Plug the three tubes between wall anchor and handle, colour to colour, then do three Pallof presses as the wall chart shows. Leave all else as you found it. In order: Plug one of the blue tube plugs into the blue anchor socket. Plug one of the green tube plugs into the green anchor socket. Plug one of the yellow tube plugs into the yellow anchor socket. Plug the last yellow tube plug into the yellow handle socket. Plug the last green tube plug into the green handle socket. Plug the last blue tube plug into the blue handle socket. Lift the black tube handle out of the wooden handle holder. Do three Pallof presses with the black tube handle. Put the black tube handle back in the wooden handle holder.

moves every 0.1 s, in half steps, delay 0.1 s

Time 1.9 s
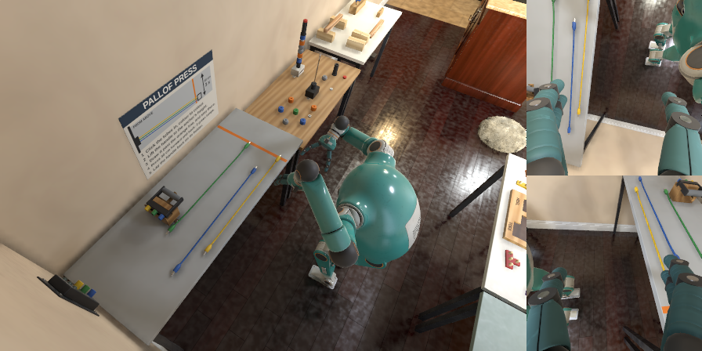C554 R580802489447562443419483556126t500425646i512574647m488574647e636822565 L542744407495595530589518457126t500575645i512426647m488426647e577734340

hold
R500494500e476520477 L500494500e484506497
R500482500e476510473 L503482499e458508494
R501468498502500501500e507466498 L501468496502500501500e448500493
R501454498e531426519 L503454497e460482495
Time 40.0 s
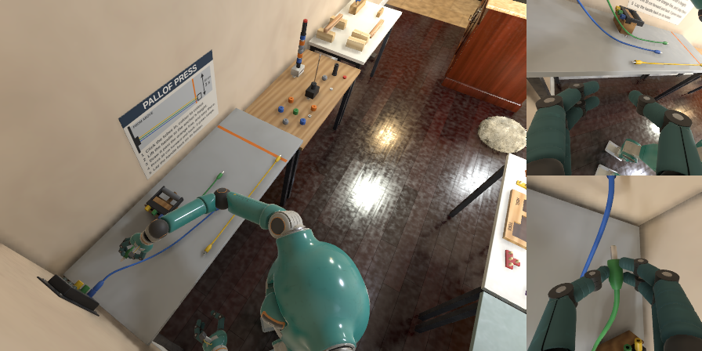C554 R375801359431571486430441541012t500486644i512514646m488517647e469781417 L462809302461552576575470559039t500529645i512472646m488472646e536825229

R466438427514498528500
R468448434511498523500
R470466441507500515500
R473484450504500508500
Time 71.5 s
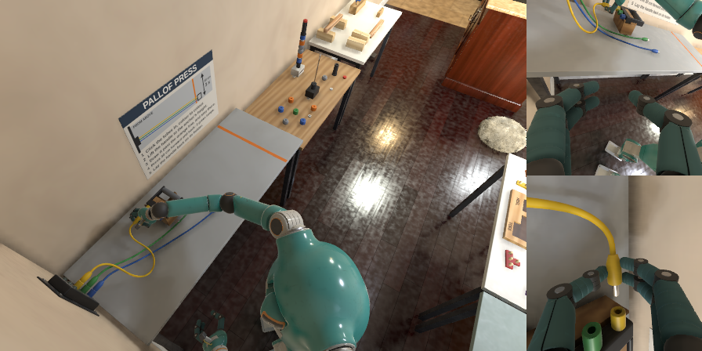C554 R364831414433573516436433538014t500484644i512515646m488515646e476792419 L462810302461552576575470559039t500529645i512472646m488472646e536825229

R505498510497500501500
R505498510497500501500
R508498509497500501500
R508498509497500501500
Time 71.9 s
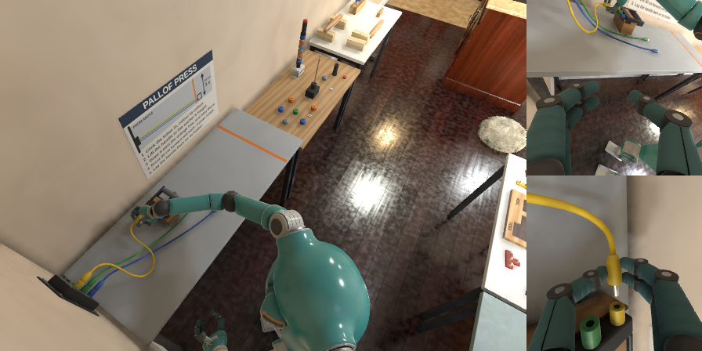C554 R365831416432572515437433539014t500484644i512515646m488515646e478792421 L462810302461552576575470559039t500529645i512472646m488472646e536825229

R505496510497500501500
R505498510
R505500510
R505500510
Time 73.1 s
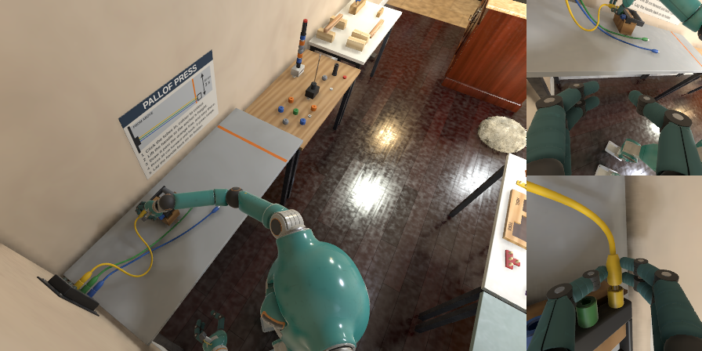C554 R369830423432572513437433540014t500484644i512515646m488515646e483792426 L462810302461552576575470559039t500529645i512472646m488472646e536825229

R507500511
R507498511
R506500513500500500500
R509500516
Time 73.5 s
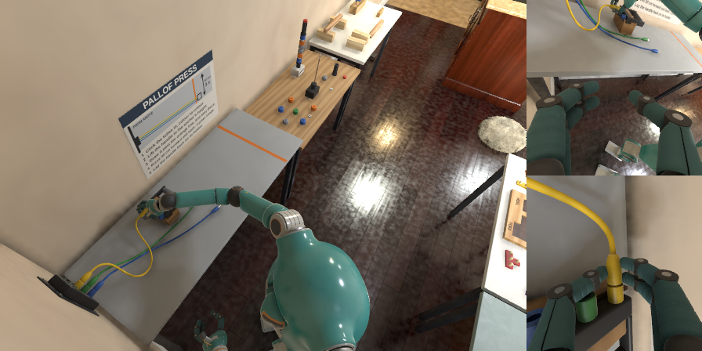C554 R370830424432572513437433540014t500484644i512515647m488515646e484792428 L462810302461552576575470559039t500529645i512472646m488472646e536825229

R511500518
R511502523
R514502526
R517502529
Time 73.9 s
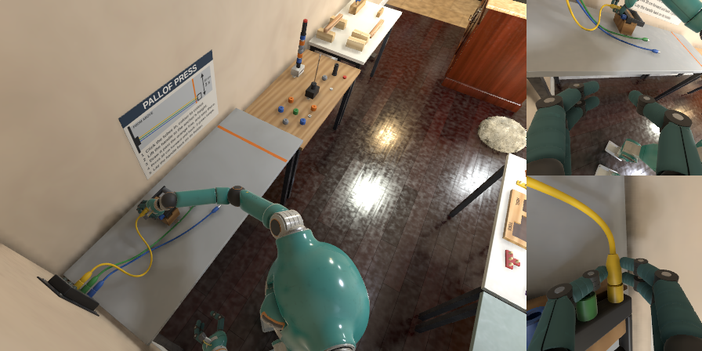C554 R370830424431572512437433540014t500484644i512515647m488515646e485792428 L462810301461552576575470559039t500529645i512472646m488472646e536825229

R518502534
R503498503500500500500 B500500500
R501500503503500499500
hold
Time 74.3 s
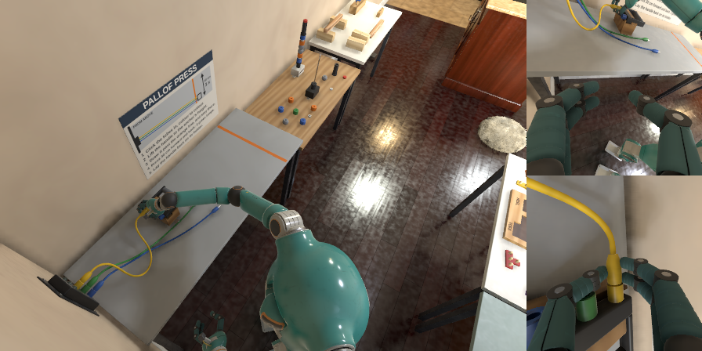C554 R370830424431571512438433541014t500484644i512515647m488515646e485792428 L462810301461552576575470559039t500529645i512472646m488472646e536825229

hold
hold
hold
R499502497503500499500
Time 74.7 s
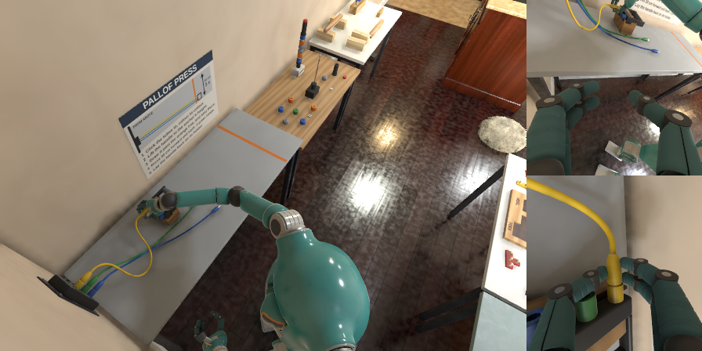C554 R370830424431571512438433541014t500484644i512515647m488515646e484792428 L462810302461552576575470559039t500529645i512472646m488472646e536825229

R494502492
R495500490
hold
R498498495
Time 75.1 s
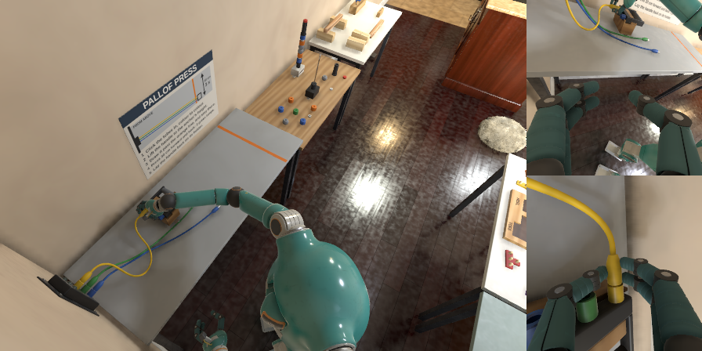C554 R370830423432572513438433540014t500484644i512515647m488515646e483792427 L462810302461552576575470559039t500529645i512472646m488472646e536825229

hold
Rt500525488i500479491m500481492
Rt500509497i500493498m500493498
Rt500499500i500501500m500501500
Rt500498500i500502500m500502500
Rt500497500i500503500m500503500
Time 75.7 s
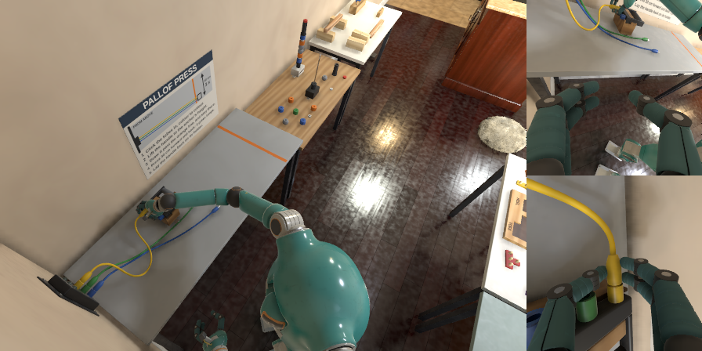C554 R370830423432572513437433540016t500483645i512516647m488516647e483792427 L462809302461552576575470559039t500529645i512472646m488472646e536825229

R499500496500500500500t500497500i500504500m500504500
Rt500491500i500510500m500508500
Rt500492500
Rt500495500i500506499
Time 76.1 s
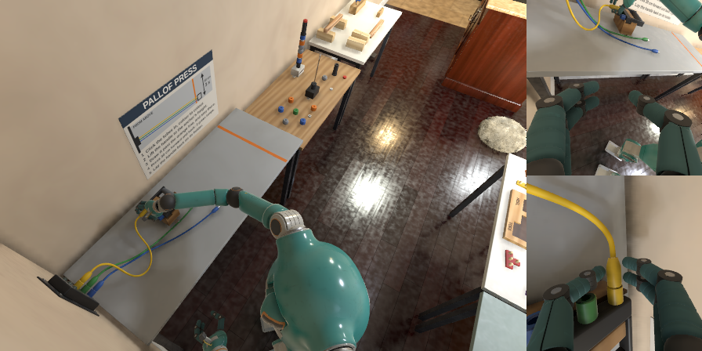C554 R369830422431572513438433540026t500478645i512520647m488521647e483792426 L462810302461552576575470559039t500529645i512472646m488472646e536825229

hold
R502498501
R516482497
R532462494
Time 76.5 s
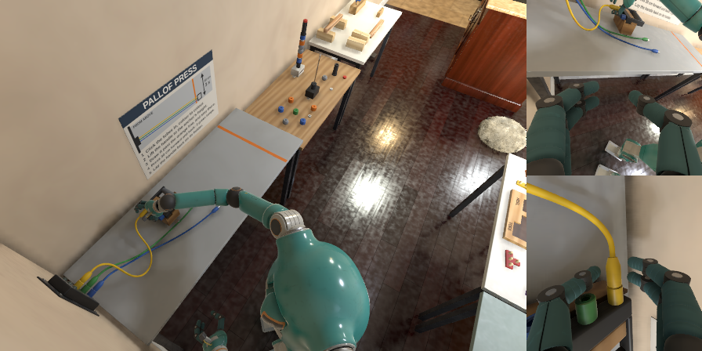C554 R369830423432572513437433540036t500473645i512526646m488525647e483792427 L462810302461552576575470559039t500529645i512472646m488472646e536825229

R539440497496500494500
R542426506492500487500
R555434525489500482500
R571456546487498476500
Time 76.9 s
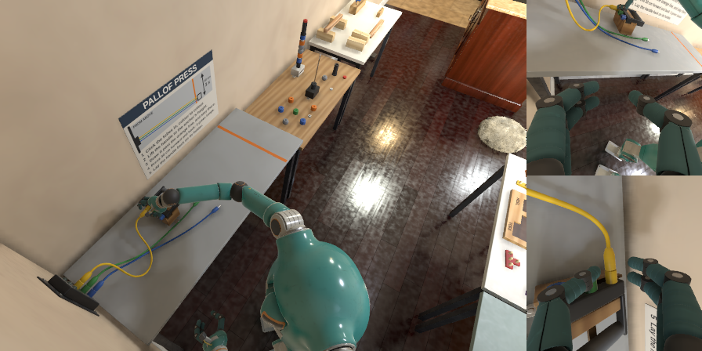C554 R377818422435575511435437542036t500473645i512526646m488526647e487788433 L462809302461552576575470559039t500529645i512472646m488472646e536825229

R582478558488498475500
R585492561487500476500
R585498561487500476500
R585500561489500477500
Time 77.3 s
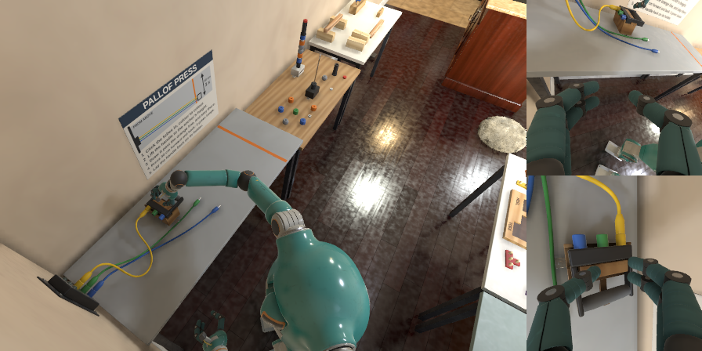C554 R395813434449586504425453547036t500473645i512526646m488526647e496780443 L462810302461552576575470559039t500529645i512472646m488472646e536825229

R585500561488500479500
R585502561488500479500
R583512560487498476500
R578526556488498475500
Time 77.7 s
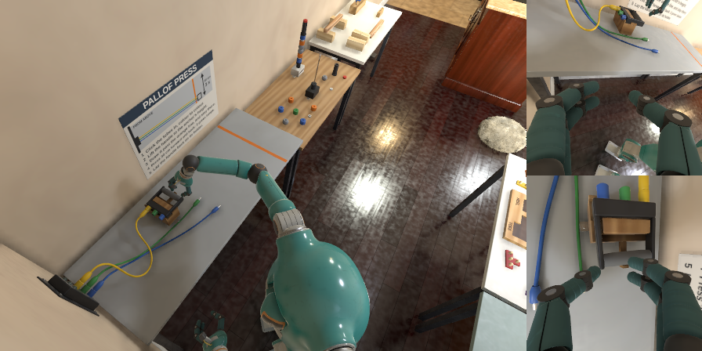C554 R414813447463593496419470550036t500473645i512526646m488526647e508776449 L462810302461552576575470559039t500529645i512472646m488472646e536825229

R560548546489500477500
R543564534490500480500
R528564522491500482500
R519552513494500485500
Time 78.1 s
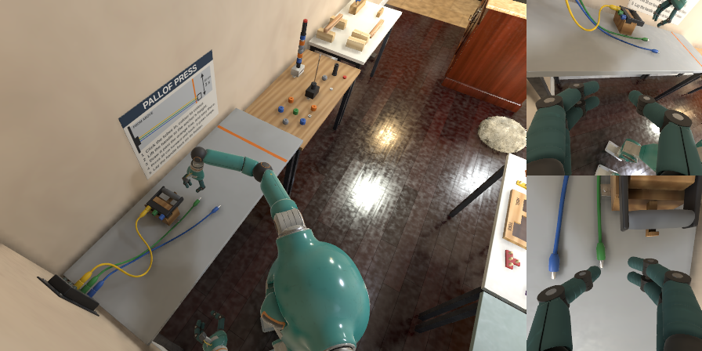C554 R428822457479597487415489551036t500473645i512526646m488526647e512777451 L462810302461552576575470559039t500529645i512472646m488472646e536825229

R509530505
hold
hold
hold
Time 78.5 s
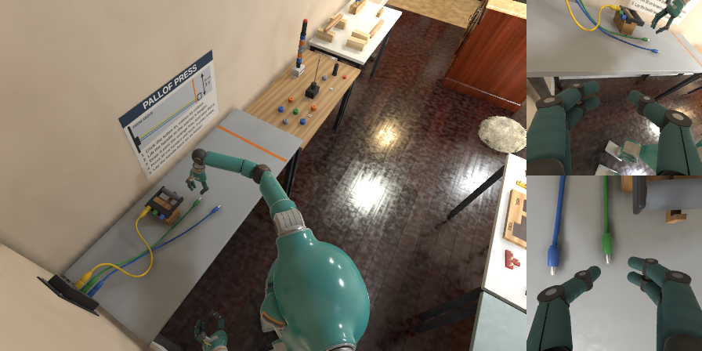C554 R430829459485598484414495551036t500473645i512526646m488526647e511779450 L462810302461552576575470559039t500529645i512472646m488472646e536825229

R493522483500502500500
R489544464
R490552461500502500500
R491544470
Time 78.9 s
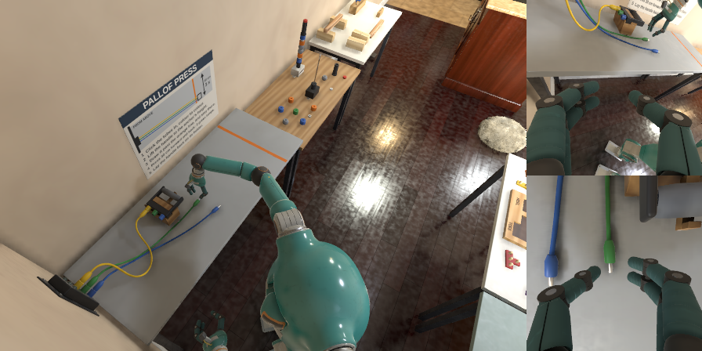C554 R429835454485598484415495552036t500473645i512526646m488526647e511782449 L462810302461552576575470559039t500529645i512472646m488472646e536825229

R496540482
R498534489
R499528496
R498524499
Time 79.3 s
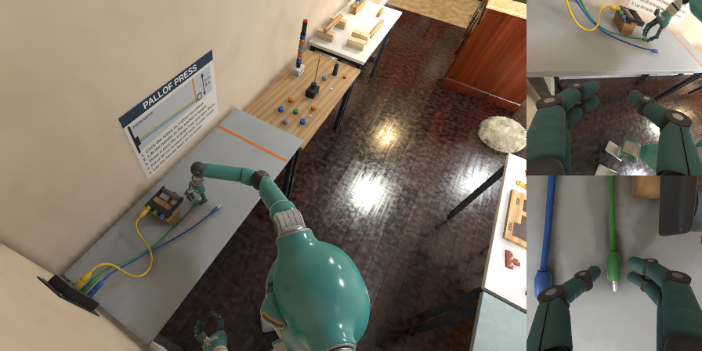C554 R428844450485598485415495552036t500473645i512526646m488526647e510787447 L462810302461552576575470559039t500529645i512472646m488472646e536825229

R500514500
R500504500
Rm500501500
hold
Rt500503500i500497500m500496500
R500504500t500511500i500489500m500488500
R501504498i500489500
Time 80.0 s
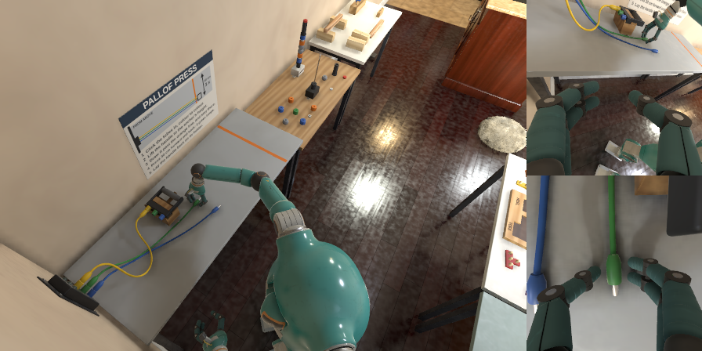C554 R428846450485598485415495552035t500473645i512526646m488525646e510788446 L462810302461552576575470559039t500529645i512472646m488472646e536825229

R503506499t500511500i500489500m500488500
Rt500506498i500495498m500494498
Rt500517492i500487495m500485494
R504504499499502497500t500528484i500478490m500476489
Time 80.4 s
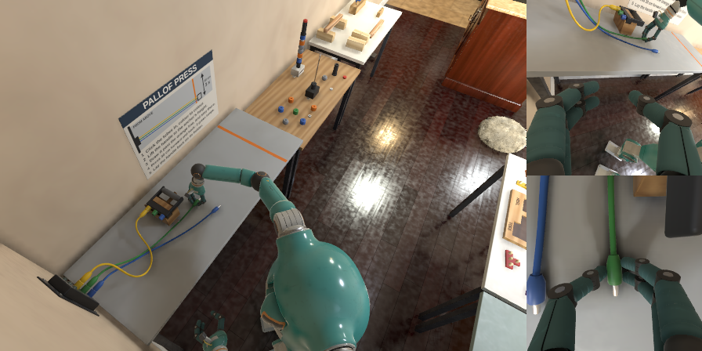C554 R428846450484598485415494552017t500483646i512517647m488517647e510788446 L462810302461552576575470559039t500529645i512472646m488472646e536825229

R503486499t500530482i500476488m500475488
R502464501i500475488m500474488e502476511
R500438500499500502500t500529483
R500422500501500503500
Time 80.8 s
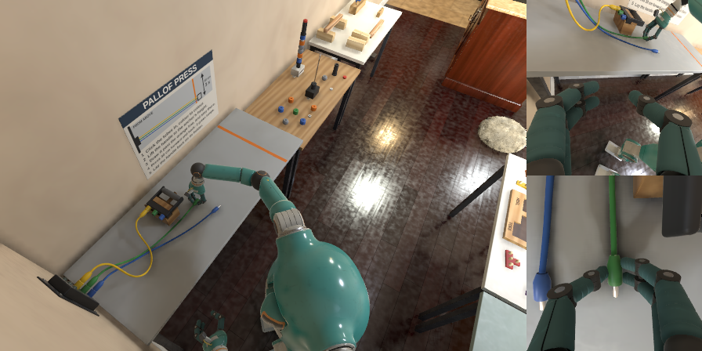C554 R428843450485598485415495553014t500485644i512516646m488516646e511786447 L462810302461552576575470559039t500529645i512472646m488472646e536825229

R500406500506500508500
R499398497510498514500
R483406481511498518500
R461424465512500521500
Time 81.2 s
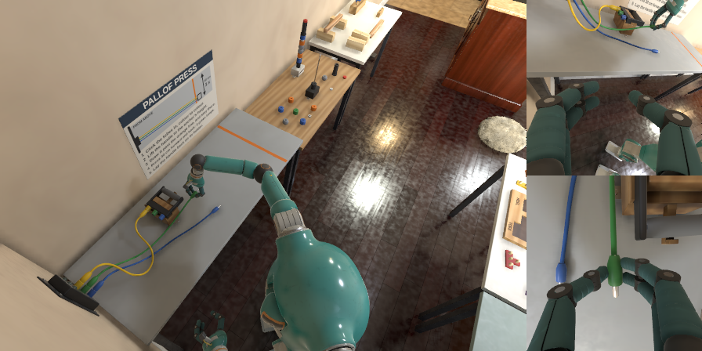C554 R428823450479597489416488552014t500485644i512516646m488516646e514778451 L462809302461552576575470559039t500529645i512472646m488472646e536825229

R437458449514500522500
R422486437512500519500
R415498433511500518500
R415500433512500521500
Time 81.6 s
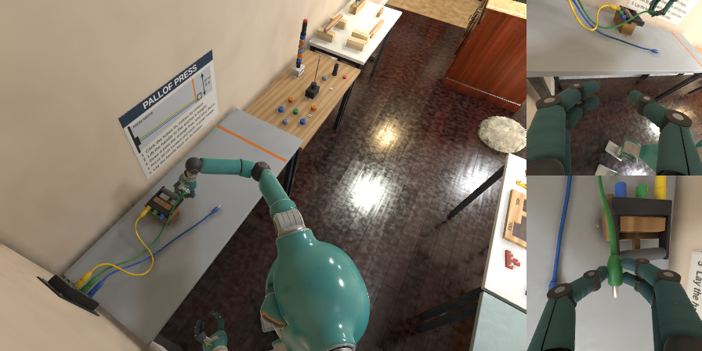C554 R415813439465594498419470550014t500485644i512516646m488516646e508775450 L462810302461552576575470559039t500529645i512472646m488472646e536825229

R418502432512498521500
R418502432512498521500
R416500431510500520500
R415504433511500518500
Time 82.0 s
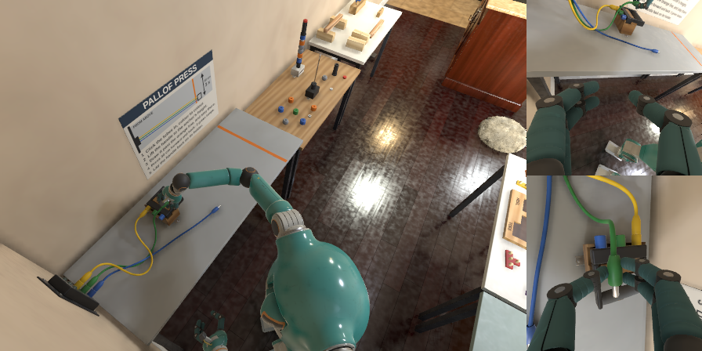C554 R397813425451587505424454546014t500485644i512516646m488516646e495778443 L462809302461552576575470559039t500529645i512472646m488472646e536825229

R417514433512500519500
R422528437512500521500
R437546451511500518500
R454560467510498514500
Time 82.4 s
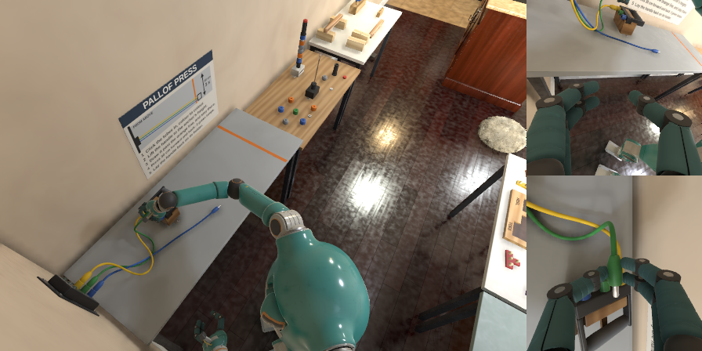C554 R379816410439578513432440542014t500485644i512516646m488516646e482785431 L462810302461552576575470559039t500529645i512472646m488472646e536825229

R480562491505498510500
R500554513502500505500
R513538524
R514522522
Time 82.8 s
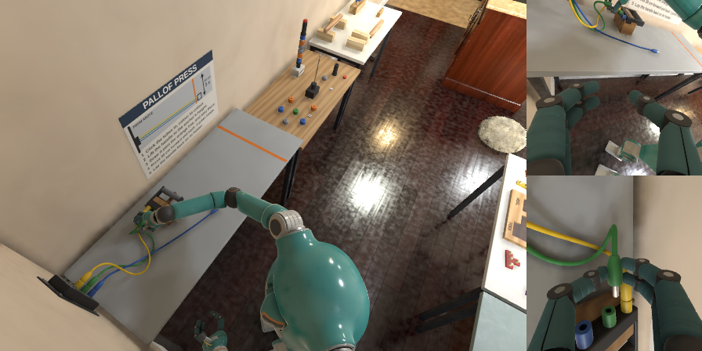C554 R373828407433573516436433538014t500485644i512516646m488516646e481791425 L462810302461552576575470559039t500529645i512472646m488472646e536825229

R509510516
hold
hold
hold
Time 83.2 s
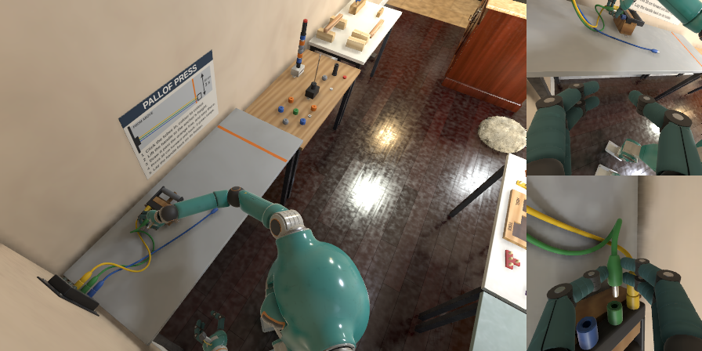C554 R375831411433573516436433538014t500485644i512516646m488516646e483792427 L462810302461552576575470559039t500529645i512472646m488472646e536825229

hold
hold
hold
hold
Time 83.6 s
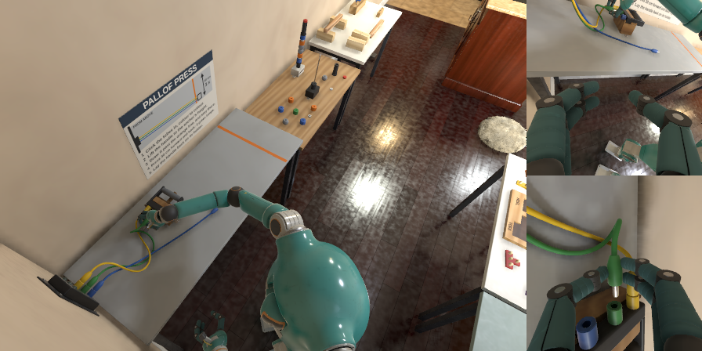C554 R375830411433573516436433538014t500485644i512516646m488516646e483792427 L462810302461552576575470559039t500529645i512472646m488472646e536825229

hold
hold
hold
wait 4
R503500503499498502500
